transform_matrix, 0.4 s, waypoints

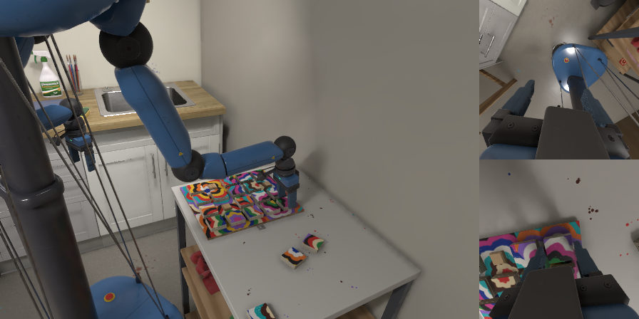R 486 -484 889, 15 -9 -98, -50 -87 0, 58. L 148 224 934, 0 0 -100, 0 -100 0, 94. Base. Camera -391 -838 1571, 73 47 -49, 56 -83 5
right matrix: 0.855 -0.496 0.152 0.486 -0.488 -0.868 -0.090 -0.484 0.177 0.003 -0.984 0.889; gripper: 0.058
left matrix: 1.000 0.000 -0.001 0.148 0.000 -1.000 0.000 0.224 -0.001 0.000 -1.000 0.934; gripper: 0.094
base: 0.000 0.000 0.000

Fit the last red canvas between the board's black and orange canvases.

right matrix: 0.905 -0.406 0.128 0.461 -0.403 -0.914 -0.056 -0.517 0.139 -0.001 -0.990 0.914; gripper: 0.066
left matrix: 1.000 0.000 0.000 0.147 0.000 -1.000 0.000 0.224 0.000 0.000 -1.000 0.934
base: -0.001 0.000 0.000
